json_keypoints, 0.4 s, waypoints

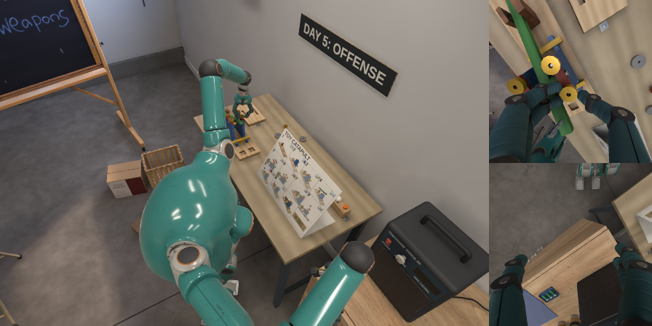R 453 -239 339, 0 0 -100, 0 100 0, 126, tips 0 -75 146, 12 74 147, -12 74 147. L 70 699 179, -4 0 -100, 100 3 -4, 21, tips 0 19 145, 12 -21 146, -12 -18 145. Base. Camera 242 -544 1204, -9 66 -75, 99 12 -1
{"right": {"points": [453.4, -239.5, 458.9, 453.1, -312.1, 338.7, 453.0, -166.0, 339.2], "thumb": [0.0, -74.9, 145.6], "index": [11.5, 73.7, 146.7], "middle": [-11.5, 73.7, 146.7]}, "left": {"points": [74.9, 698.9, 299.0, 90.9, 699.9, 178.3, 49.6, 698.5, 179.9], "thumb": [0.0, 18.7, 144.8], "index": [11.5, -21.1, 146.1], "middle": [-11.5, -18.3, 145.4]}, "base": [0.0, 0.0, 0.000]}

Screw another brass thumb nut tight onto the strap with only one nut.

{"right": {"points": [453.3, -239.1, 458.0, 453.1, -312.1, 337.9, 453.2, -166.0, 338.0], "index": [11.5, 73.6, 146.8], "middle": [-11.5, 73.6, 146.8]}, "left": {"points": [73.9, 696.8, 298.9, 86.3, 690.3, 178.3, 53.5, 707.2, 179.7], "thumb": [0.0, 14.8, 144.1], "index": [11.5, -18.1, 146.5], "middle": [-11.5, -17.3, 145.6]}, "base": [0.2, 0.4, 0.000]}
